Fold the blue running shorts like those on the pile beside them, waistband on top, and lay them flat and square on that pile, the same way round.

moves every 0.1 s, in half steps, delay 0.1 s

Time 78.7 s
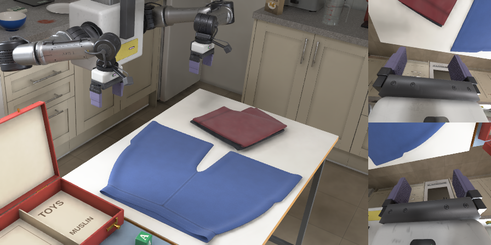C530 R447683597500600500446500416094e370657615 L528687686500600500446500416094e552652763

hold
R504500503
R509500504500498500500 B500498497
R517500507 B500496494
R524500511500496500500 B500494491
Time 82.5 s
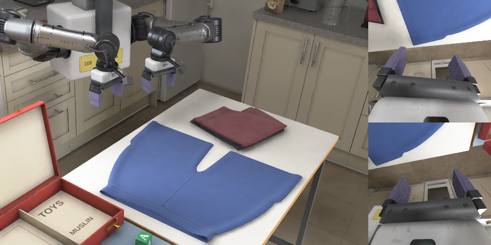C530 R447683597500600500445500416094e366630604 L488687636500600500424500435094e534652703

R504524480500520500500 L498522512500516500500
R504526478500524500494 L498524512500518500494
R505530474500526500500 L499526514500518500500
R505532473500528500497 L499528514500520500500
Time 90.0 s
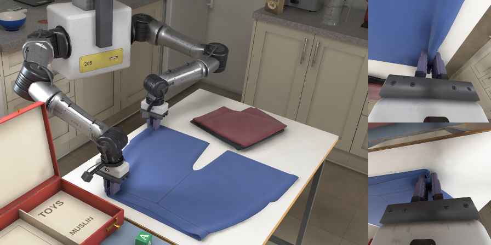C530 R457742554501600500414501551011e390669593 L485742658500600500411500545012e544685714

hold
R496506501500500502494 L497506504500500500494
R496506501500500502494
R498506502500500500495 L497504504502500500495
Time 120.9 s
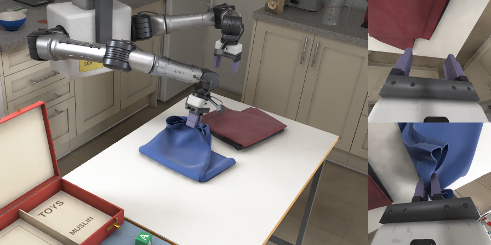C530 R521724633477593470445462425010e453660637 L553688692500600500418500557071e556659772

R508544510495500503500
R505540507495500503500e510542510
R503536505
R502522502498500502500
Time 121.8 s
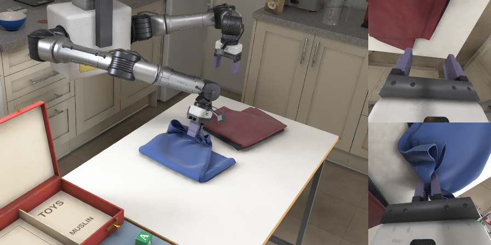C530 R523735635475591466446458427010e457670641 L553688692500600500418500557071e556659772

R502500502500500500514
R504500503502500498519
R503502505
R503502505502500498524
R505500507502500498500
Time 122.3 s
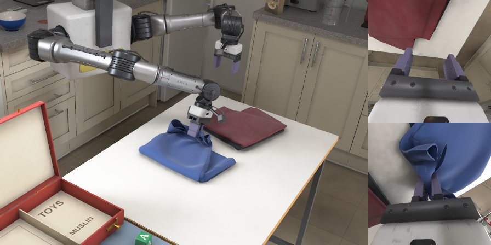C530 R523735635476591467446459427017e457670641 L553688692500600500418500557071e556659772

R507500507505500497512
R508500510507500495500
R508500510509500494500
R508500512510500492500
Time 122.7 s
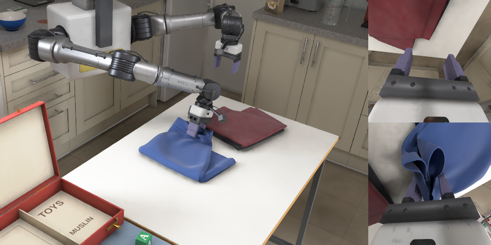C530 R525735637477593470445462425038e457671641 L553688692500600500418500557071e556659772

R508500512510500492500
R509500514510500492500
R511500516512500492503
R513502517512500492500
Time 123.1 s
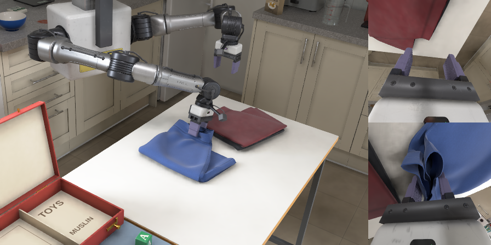C530 R526735639483596476443471423038e456671639 L553688692500600500418500557071e556659772

R515500519512500490500
R515500519512500490500
R514498521514500491500
R514498521514500491500
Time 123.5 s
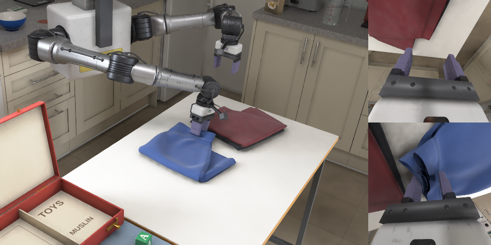C530 R529735643489598485442481421041e455672639 L553688692500600500418500557071e556659772

R515496519512500490500
R515494519510498492500
R513490517509500494500
R513484519507500495500
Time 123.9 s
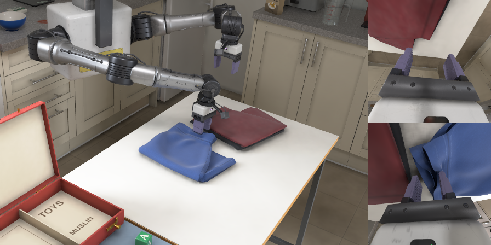C530 R532734647495600493441492420041e455673638 L553688692500600500418500557071e556659772

R513480517507500495500
R513474517507500495500
R511474514507500495500
R506482509
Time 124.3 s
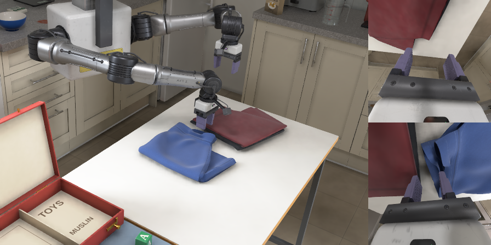C530 R535731651499600499441498420041e455672639 L553688692500600500418500557071e556659772

Re500492502
hold
hold
B500499499
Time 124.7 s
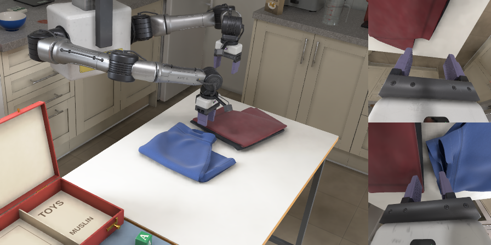C530 R536728652500600500441500419041e456670639 L553689692500600500418500557071e556659771

B502493489
B505484471
B508473453
B511468444
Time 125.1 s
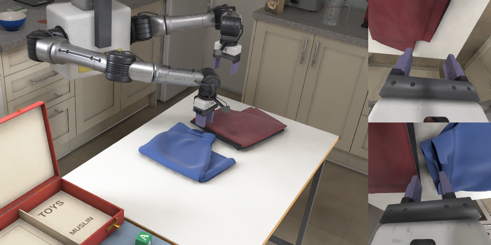C530 R532728647500600500438500421041e451670636 L551688686500600500420500560071e555659765

B512469446
B510477459
B506488478
hold
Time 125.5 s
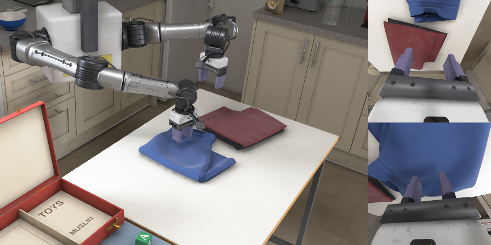C530 R510728617500600500427500431041e430670620 L535689653500600500430500571071e552659732

hold
hold
hold
hold
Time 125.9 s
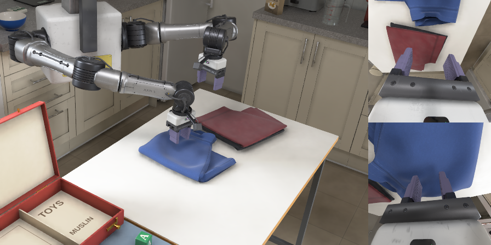C530 R510728617500600500427500432041e429671619 L535688652500600500430500572071e552659730

hold
hold
hold
hold
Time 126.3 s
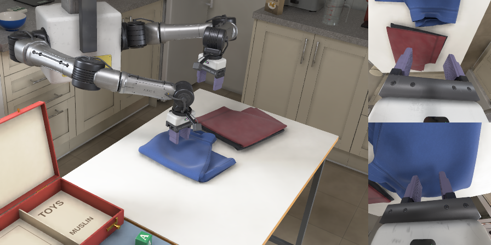C530 R510728617500600500427500432041e429670619 L535688652500600500430500572071e552659730

R493500496 L501504484500506500500
R485498495502498498503 L502508468502514500500
R480498490502496498500 L501512453502520498500
R478496488502496498505 L502514449502522498497
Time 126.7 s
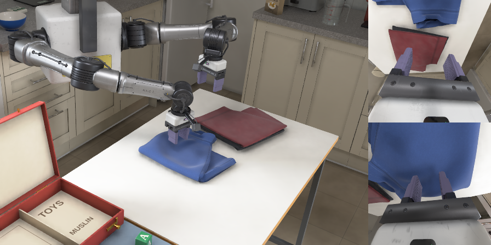C530 R508728616500600501427501432041e427670617 L535689649500600501434500575071e551659727

R478498489502496498500 L502518447502524498500
R475498491502496498508 L503518444502526500500
R474498489503496496500 L500522439502528500500
R474498489503496496503 L498522436502530498500
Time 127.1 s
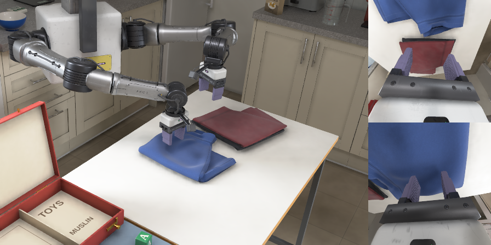C530 R504728614501600502429502430049e422669612 L535693638501600503447498585071e550660716

R474498489502496498500 L498524436502530498500e481500439
R473500491504494499503 L497526434502532498500
R474500489505494497500 L497528434502534498500
R476500489505494497503 L493530433502534498497
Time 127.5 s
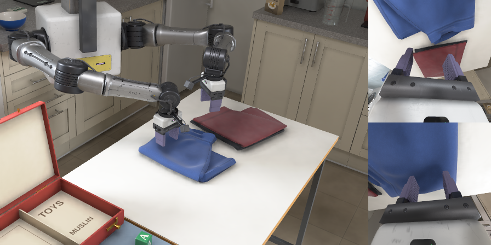C530 R498727612503600504431505427055e416668607 L535697625502600504467497594068e546661703

R478498488502496498500 L488532437502534498500
R480500490502496498500e478492486 L486532438502536498500
R482500490502494498500 L483536442502536498500
R482500490502496498500 L483536442502534500500
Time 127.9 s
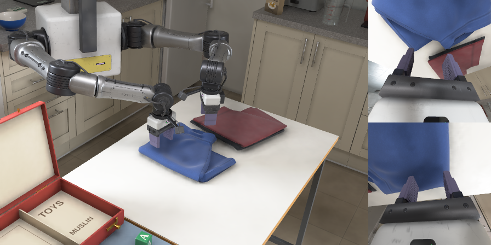C530 R493727609505600506434508425058e411668603 L533704612504600506491494599065e540664690

R483502491502496498500 L481538443504534501500
R485502491502496498503 L482538446504534501500
R485502491502496498500 L481538449504532501500
R487502493 L481538451504530501500
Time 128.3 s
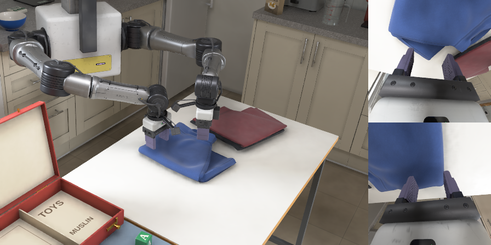C530 R490728607506599508437510423058e407668600 L529711600505600508516492598065e532668678

R487504493500498498500 L481538453504530501500
R489504494500496498500 L482540456502530500500
R491504494 L484538458502528500500
R493502496502496498500 L483536462502526500497
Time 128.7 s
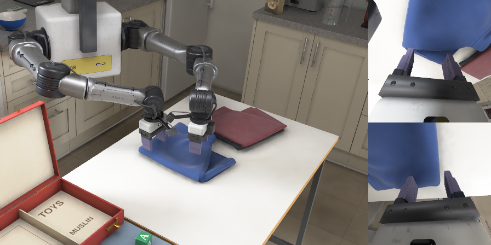C530 R487728606507599509439511422061e404669598 L525719591506599509537489592065e523672668

R494502497 L482534466502524500500
R495502495 L483532470502522500500
R496504497500498500500 L485528475502520498500
R496504497 L488522477502516498500
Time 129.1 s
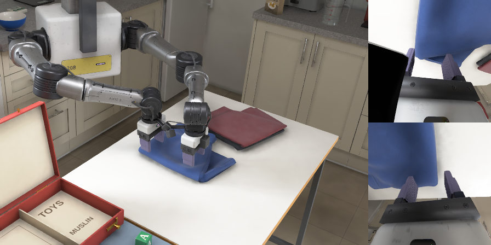C530 R486729605508599510440513421061e402669597 L522727583507599510552488584062e514677660

L492514486502510500500
hold
hold
hold
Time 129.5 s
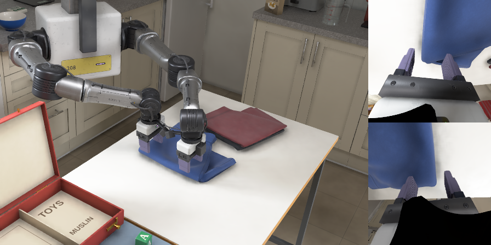C530 R485729605507599510441513420061e402670597 L520730580507599511559487580062e508679656

hold
R500504500 L500504500
R502510500 L500510500
R502514502 L502514500
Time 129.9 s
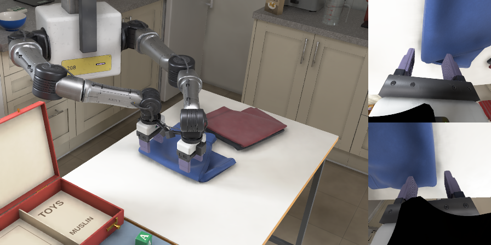C530 R486729605507599510441513420061e402670597 L520730580508599511559487580062e508679657

R501516504 L502516502
R502520502 L502518502
R502522502 L502520502
R502522502 L502520502e500502500
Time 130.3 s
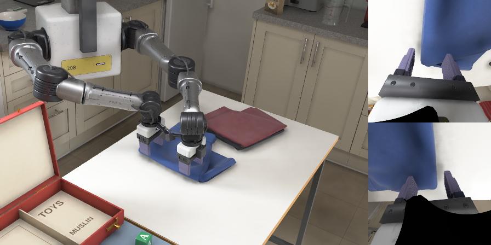C530 R486733605507599510441513420061e402672597 L520733581507599511559487580062e508680657

R502520502 L500520502
R502520502 L500520502
R502520502 L502520502
R501520504 L502520502
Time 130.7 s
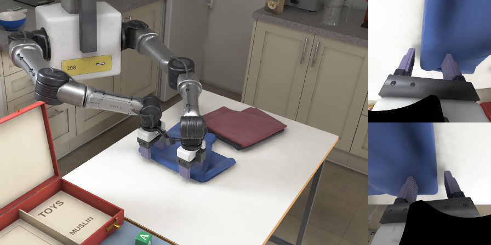C530 R486737606507599510441513420061e403674598 L520737581508599511559487580062e508682657

R502518502 L502518500
R502516502 L502514500
R502512502 L502510500
R502508502 L500508502
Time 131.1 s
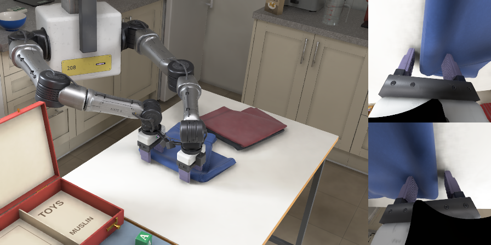C530 R487741606507599510441513420061e404677598 L521741581507599511559487580062e508684657

hold
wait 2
R500502502500500500495 L500504502500500500494
hold
hold
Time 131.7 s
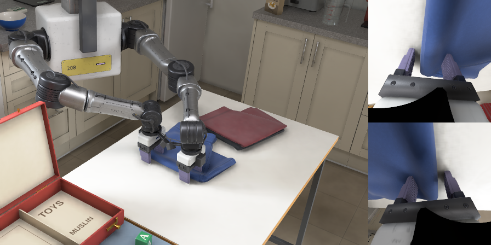C530 R487741606508599510441513420061e404677598 L521741581508599511559487580062e508684657

hold
R498502500500500500500
hold
R500502502500500500494 L500502502500502500494
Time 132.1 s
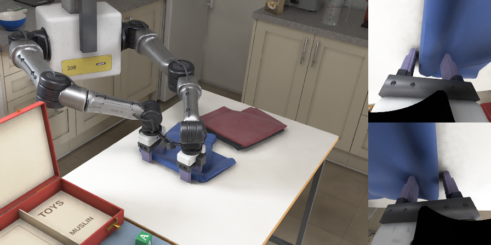C530 R487741607508599510441513420056e404677598 L521741582508599511559487580056e508684657

R501502504e506494503 L501502504e506500503
R501502504500500500494 L503504505500500500493e510500510
R503502505e507496504 L503504507e512500511
R503504507500500502493 L503504507500500502494
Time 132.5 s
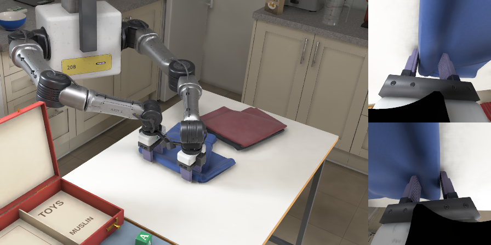C530 R487741607508599511441514420044e404677598 L521741582508599511559486580043e509684658

R503500507 L505502507
R503504507500500500494 L505504507500500500493
R505502507 L504502509
R504502509500500500493 L504504509500500500493
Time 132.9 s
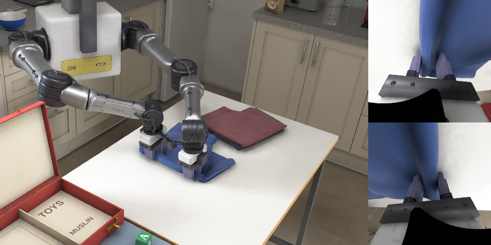C530 R488741608508599511441513420032e405676599 L522741583508599511559487580032e511684659

R504502509 L504504509
R504502509500500502493 L506504509500500500493
R504502509 L506504509
R504502509500500500490 L506506511500500500490
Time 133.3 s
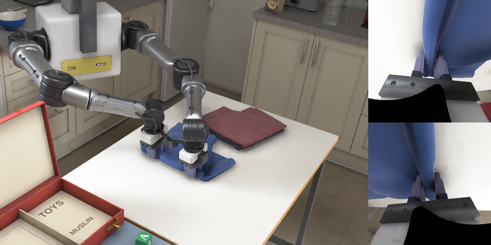C530 R489741609508599511441513420021e406676599 L523741584508599511559487580021e513683660

R504504509 L506506511
R502504509500500500492 L504508509500500500493
R502504509500500500492 L504508509500500500493
R500504508500500500493 L504510509500500500494
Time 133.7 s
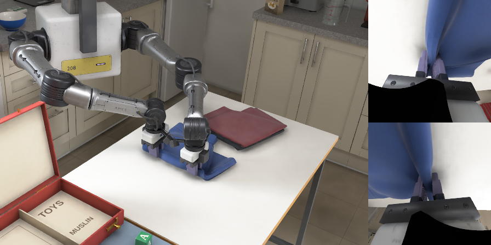C530 R490741610508599510441513420014e407676600 L524740585508599510559487580012e515683661

R501506506500500500493 L503510507502500500494
R499506506500500500493 L501512506502500500494
hold
hold
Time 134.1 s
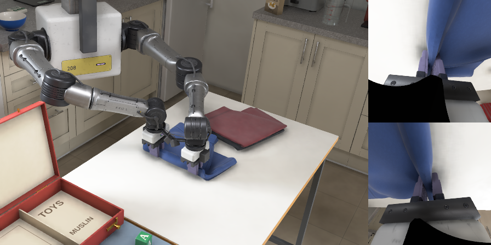C530 R490741610508599510441513420014e407676600 L524740585507599510559487580011e515683662

hold
hold
R499496506 L499504504
R499488506 L499496506
R499480506 L501486504500500498500
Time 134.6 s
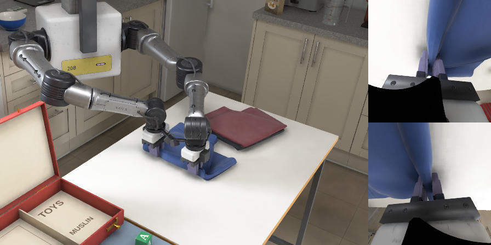C530 R490740610508599510441513420014e407676600 L524740586508599510559487580011e515683662

R499474504502500500500 L501476504
R502466502 L502468502
R502464502 L502464502502500500500
R501462504 L501460504
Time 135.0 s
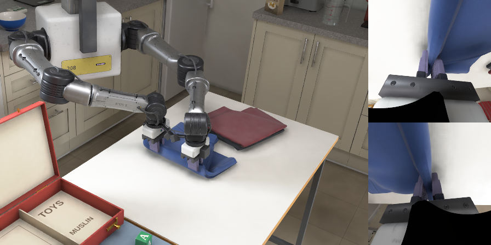C530 R490735611508599511441514420014e407674600 L524736587508599511559487580010e517680663

R501458504 L501458504
R501454506e498466502 L503456507
R501454506 L503454505
R503454507 L501454506
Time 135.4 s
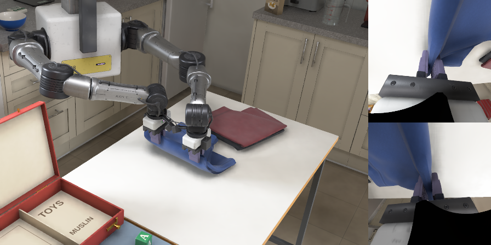C530 R491727613508599511441514420014e406669600 L525727588508599511559486580010e518676664

R502456509 L501454506498500500500
R502454509498500502500 L502454509498500502500e513468515
R500454508 L502454509
R502456509498500502500 L502456509498500502500
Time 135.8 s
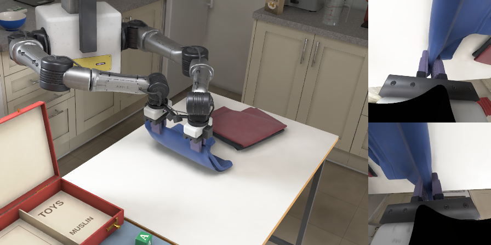C530 R491718614508599511441513420014e406663601 L525718589508599510559487580010e521671666

R500460508498500502500 L500460508498500502500
R500466508498500502500 L502466509498500502500
R500470508498500502500 L500472508
R501482504 L501482504
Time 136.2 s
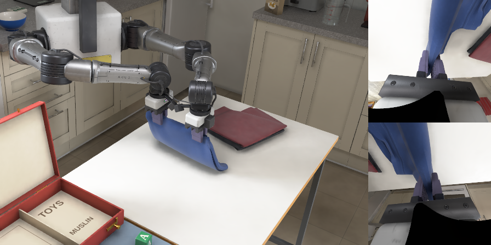C530 R491709616507599509441511420014e407659602 L525709591507599509559489580010e523666668

hold
hold
hold
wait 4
R500490502 L500490500
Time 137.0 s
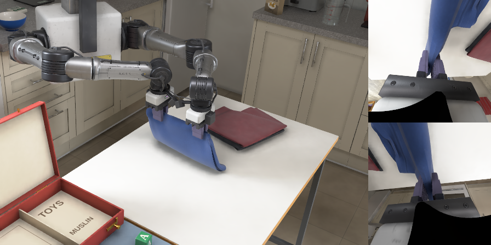C530 R491707616506599508441511420014e407657602 L525707591507599509559489580010e523665669

R498480502 L500480502
R498472502e497478504 L498472502
R498470502500498500500 L499470504
R497468506 L497468504
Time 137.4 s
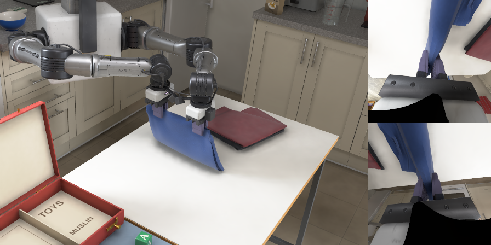C530 R491703617507599508441511420014e407655603 L525703592507599509559489580010e523663669

R497466506 L497466506500498500500
R495464505500498500500 L496464507
R493464505 L496464507500498500500
R491464504500496502500 L496464507500496502500
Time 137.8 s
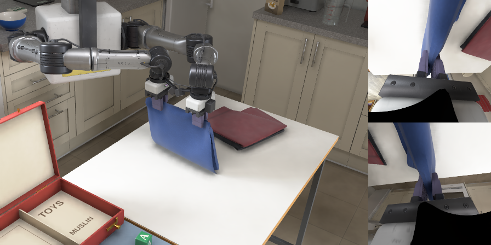C530 R490696618507599508442511419014e406651603 L524696593507599509558489580010e524660670

R491464504 L494464509
R491464506500496500500 L494464509500496500500
R489466506500496500500 L494466511500496498500e502476511
R485466505500492500500 L491466513500492500500
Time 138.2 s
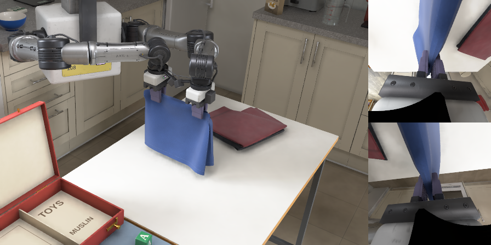C530 R488689619506599508444510418014e405648604 L523689595506599509556489582010e524657671

R483466503502490500500 L491466517500490500500
R480468500502484500500e482478498 L490468520500484500500
R474468499500478500500e480480496 L491468527500478500500
R470468498500474500500 L490468531500474500500e513472525
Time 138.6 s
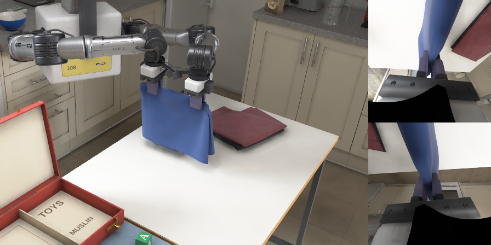C530 R484682619505599509452511413014e402644603 L521682599505599509548489587010e525653674

R470470496500472502500 L487470534500472500500e514464531
R471472494500470502500 L487472536500470500500e514466531
R471478492500468502500 L487478536500468500500e514472531
R473482493500470500500 L485482536500470500500e512470533
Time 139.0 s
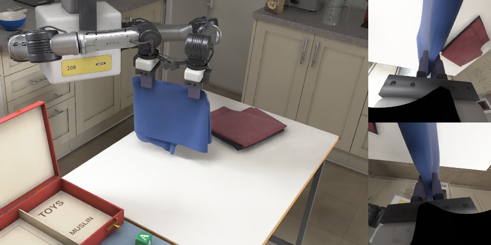C530 R478677618503599510470510405014e398642602 L519677606503599510530490595010e528647680

R474486495500472500500 L483486533500472500500e512474531
R477490493500474500500 L486490532500474500500
R479492494500474500500 L484492531500474500500
R481492494500476500500 L484492531502474500500
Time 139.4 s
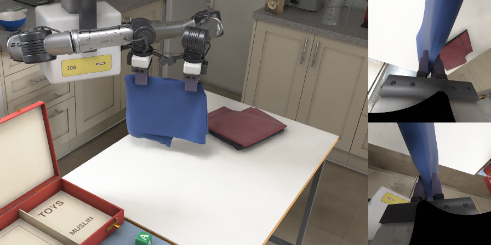C530 R473674617501599510490510401014e394642600 L515674613502599510510490599010e531642686

R483492495500476502500 L484492531502476500500
R483494493500476502500 L484494529500476500500
R485496493500476500500 L482494527500478500500
R487496493500478500500 L483496525500478500500
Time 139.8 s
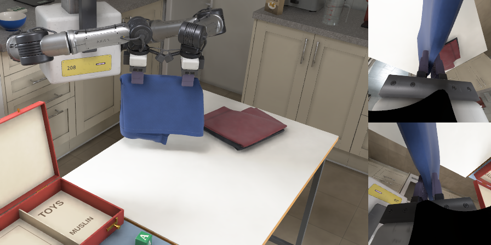C530 R470673616499599510507510401013e391642599 L512673619500599510493490599010e534641691

R489496494500480500500 L483496525500478502500e508490522
R489496496500480500500 L485496524500480502500
R491498496500482500500 L486496522500482500500
R491498496500482500500 L486498522500482500500
